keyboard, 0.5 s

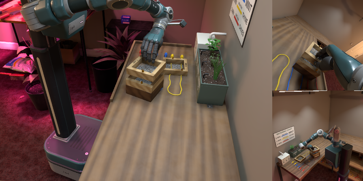R 79 532 938, -14 94 -32, -36 -35 -86, 11, tips 16 41 124, 22 68 128, 4 66 127, -12 72 122, -28 74 109. Base. Camera 668, 0 60 80, 100 0 0

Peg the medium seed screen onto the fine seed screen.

> a1 f4 x11
